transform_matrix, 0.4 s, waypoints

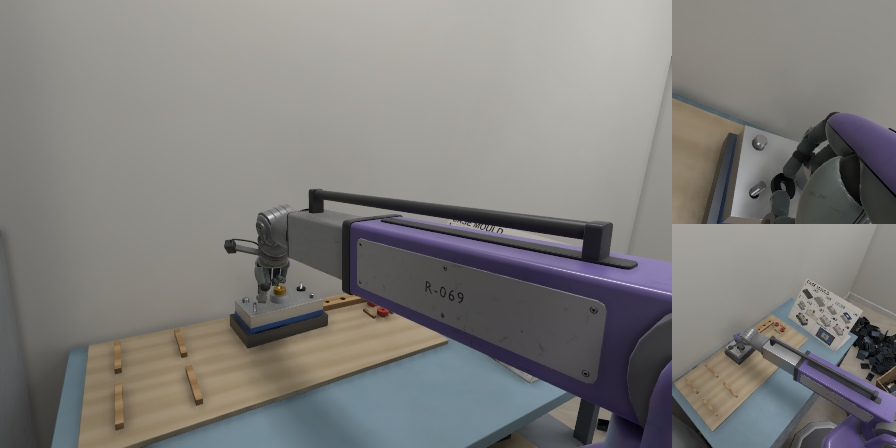R 738 245 109, -1 8 -100, 100 -7 -1, 1, tips 18 32 105, 18 62 105, 7 33 70, -8 28 64, -17 31 56. Base. Camera -63 308 473, 94 -27 -23, -27 -96 4
matrix: 0.071 0.997 -0.006 0.738 0.994 -0.070 0.080 0.245 0.079 -0.012 -0.997 0.109; gripper: 0.001; thumb: 0.018 0.032 0.105; index: 0.018 0.062 0.105; middle: 0.007 0.033 0.070; ring: -0.008 0.028 0.064; little: -0.017 0.031 0.056
base: 0.000 0.000 0.000

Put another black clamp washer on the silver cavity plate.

matrix: 0.072 0.997 -0.006 0.736 0.994 -0.071 0.079 0.252 0.079 -0.011 -0.997 0.108; thumb: 0.018 0.039 0.100; index: 0.020 0.051 0.098; ring: -0.008 0.028 0.063; little: -0.016 0.031 0.057
